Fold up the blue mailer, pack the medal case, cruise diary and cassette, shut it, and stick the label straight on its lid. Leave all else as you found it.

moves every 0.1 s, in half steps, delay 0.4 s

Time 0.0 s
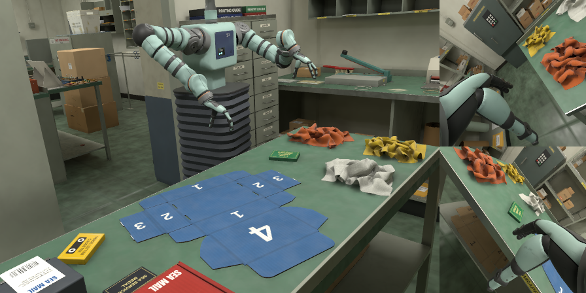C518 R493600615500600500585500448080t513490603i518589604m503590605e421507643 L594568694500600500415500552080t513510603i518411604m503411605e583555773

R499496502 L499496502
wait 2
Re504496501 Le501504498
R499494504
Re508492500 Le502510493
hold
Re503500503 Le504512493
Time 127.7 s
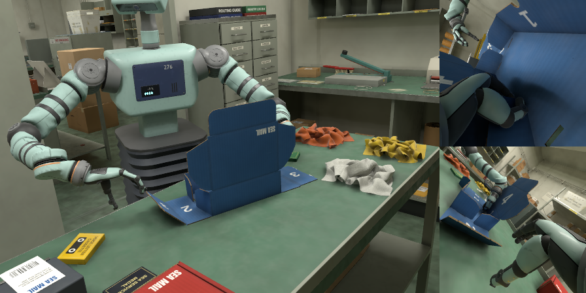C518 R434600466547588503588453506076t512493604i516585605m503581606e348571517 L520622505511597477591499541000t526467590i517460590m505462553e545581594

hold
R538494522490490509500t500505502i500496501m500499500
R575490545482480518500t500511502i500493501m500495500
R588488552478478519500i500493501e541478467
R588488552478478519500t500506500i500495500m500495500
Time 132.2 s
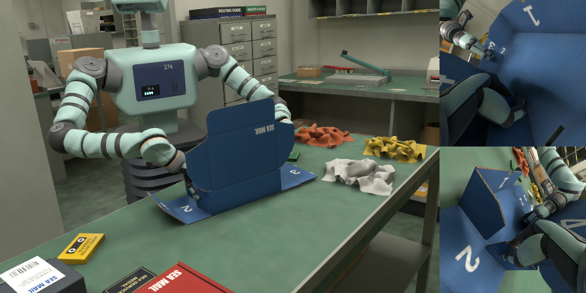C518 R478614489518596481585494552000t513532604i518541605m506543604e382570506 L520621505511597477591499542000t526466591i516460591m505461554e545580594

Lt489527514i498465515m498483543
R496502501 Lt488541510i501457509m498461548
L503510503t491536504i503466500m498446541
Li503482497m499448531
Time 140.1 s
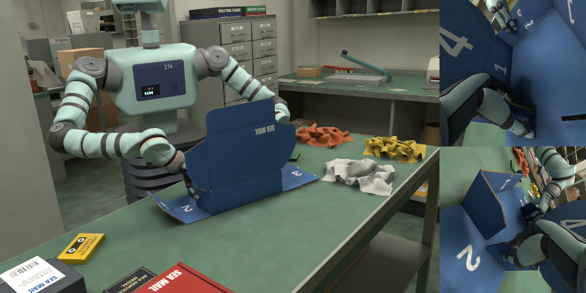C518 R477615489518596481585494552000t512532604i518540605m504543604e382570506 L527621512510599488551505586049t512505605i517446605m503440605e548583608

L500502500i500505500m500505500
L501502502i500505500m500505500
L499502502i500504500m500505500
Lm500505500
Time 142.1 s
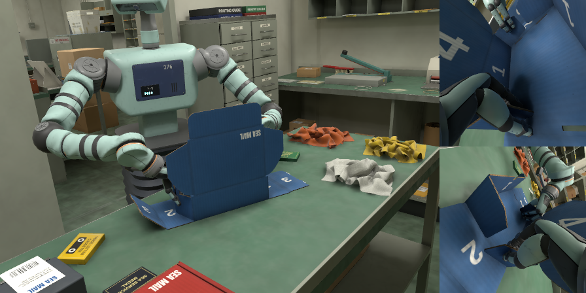C518 R464614482518596481586494550000t511532604i518539605m503544605e372569507 L514622504510599489553504585024t510500605i517467602m503458604e541587598

R500498500 L500498500500500500500t502487500m500502499
Lt502486500
Rt506530484i497476485 Lt502488500i500501499
L496498501t502488500i500502499
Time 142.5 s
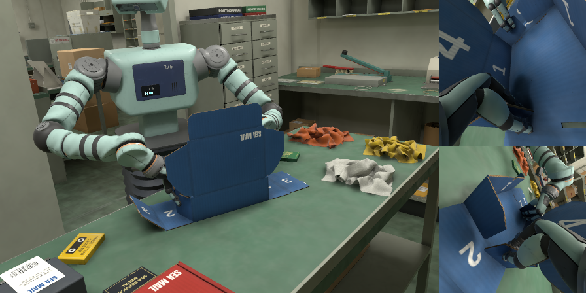C518 R464614482518596480586494550000t512532604i518540605m503543605e372569507 L514622504510599489553504585020t511497606i516470600m503459603e541586597

Lt502488500m500501500
Lt502488499i499501499m500501499
Lt502488499i499502498
Lt502488499i499503498m500501499
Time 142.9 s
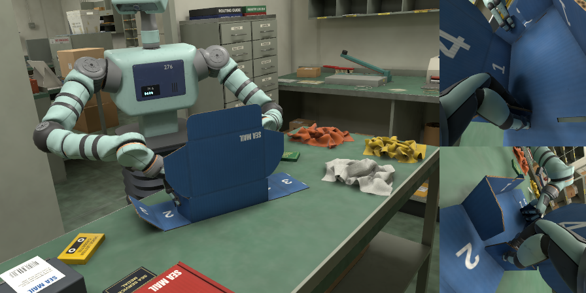C518 R465614482518596480586494550000t513531604i518540605m504542605e372569507 L515622504510599490553503585011t511490606i516472599m503461603e541586597

Lt502488499
R499502498 L499500496t502488498m501501499
R499506496 L500502492497502503500t502487498i500504497
R499506496 L498508492t502486498m500502499
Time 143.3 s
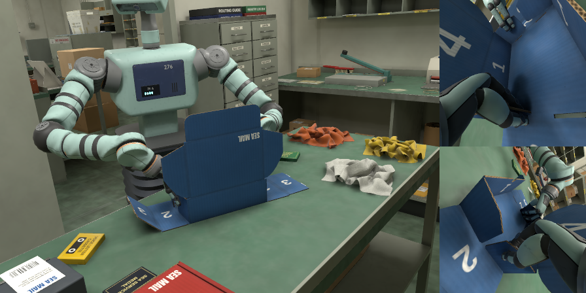C518 R465614482518596480586494550000t513531604i518540605m504542605e372569507 L515622504510599490553504585006t511486606i516473599m503462602e541586597

L497514497t503485498i499505497
L499520496t503484498i499505497
R501504498 L499526496t503483497i499506496
Lt504481497
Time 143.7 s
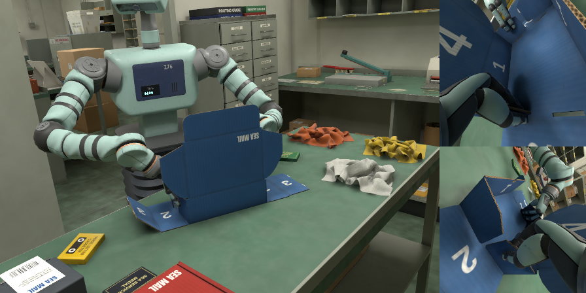C518 R464614481518596480587494550000t514531604i518541605m504541604e372569507 L515622503509599488553505584004t511484606i516473599m504463601e541586597

Rt503530485i497475484m500496498 Lm500501500
R503504497501500502500 L503526495
hold
Rt503526488i497478487m501497498
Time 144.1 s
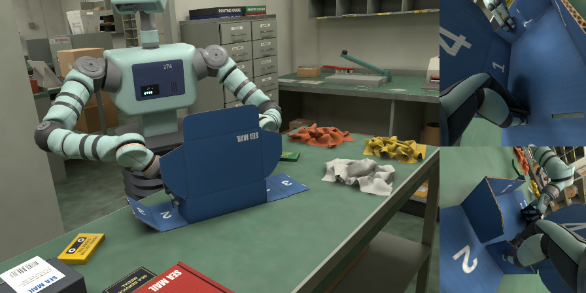C518 R464614481518596480586494550000t514531604i518541605m504541604e373569507 L514622503510599489553504585002t509484605i516474598m504464600e541586596

R501502496500500500500t501512496i499490496m500499499
R501498496t501500500i500501500m500501500
R496468499502500499500t500499500
R484430503506502498500t500499499i499503500m500502500
R462430497512506490500t500499499i500504500m500502500 Lt505470489i499507495m501507499
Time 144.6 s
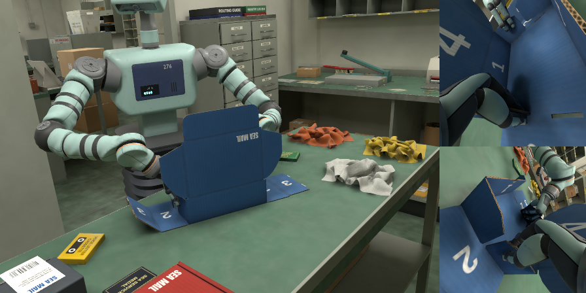C518 R464614481518596480587494550000t513531604i518540605m503541604e373569507 L514622503511599489553503585002t509484605i516474598m504465600e541586596

R437454485520510484500t500498499i500508501m500505500 Lt506468488
R425480478527512480500t500491500i500511500m500512500
R424498474529512477500t500487500i500520500m500515500 Lm501506496
R423506472527512478500t500491500m500514500
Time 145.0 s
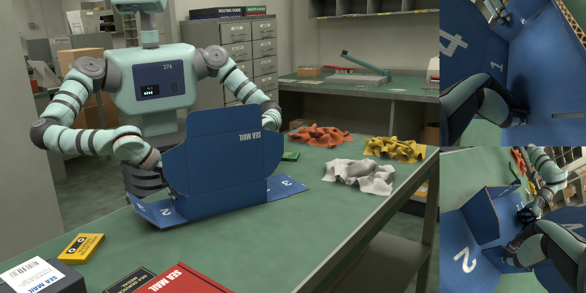C518 R462607482518596481587493549001t513528605i518540605m503543605e370565505 L514622503510599490553503585002t510484605i516474598m504465600e541586596

R424510474527512478500m500508501
R433524476526512476500
R444538481524510474500i500502500
R472550489517506479500e509554533
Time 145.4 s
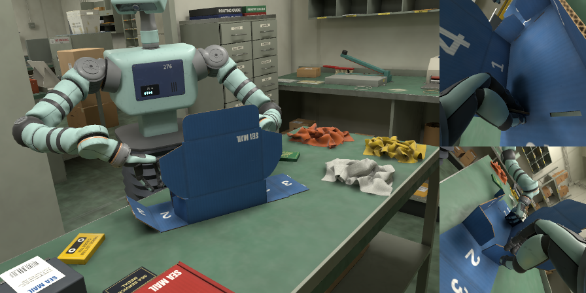C518 R449600480530595494588475540012t513524604i517546606m503550605e355566510 L514622503511599489553503585000t509483604i516475598m504467603e541586596

R502556499510502485500e526554524
R523554506
R534544509502500499500
R524526505
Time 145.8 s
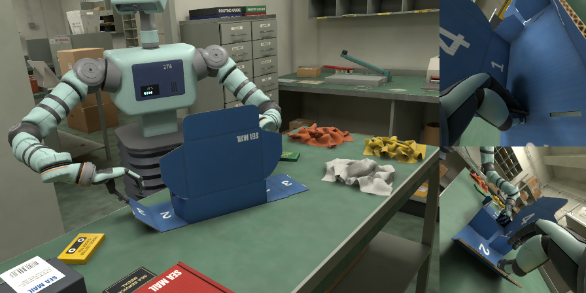C518 R432605475549586510583450523031t513517604i517561605m503561605e348573518 L514622503511599489553503585000t509483604i516475598m504467602e541586596

R510510499
hold
hold
hold
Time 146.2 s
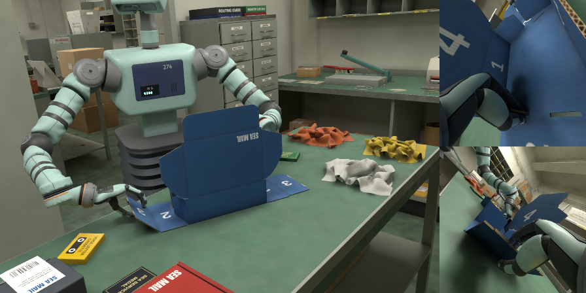C518 R435616477556582514579442520032t513517604i518561605m503561605e353582522 L514622503511599489553503585000t509483604i516475598m504467602e541586596

hold
R503500495
R504502491
hold
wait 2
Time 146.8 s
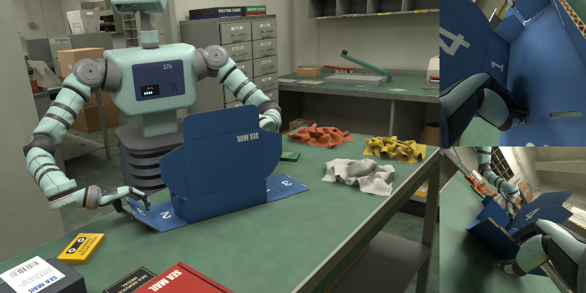C518 R436617477556582514579443520032t513517604i518561605m503561605e354583522 L514622503511599489553503585000t509483604i516475598m504467602e541586596

Rt500503501i500497501m500496500
Rt500504501i500496501m500494500
Rt500504500i500495500
Rt500505500i500492500m500494500
Rt500505500i500492500m500494500
Ri500493500m500494500
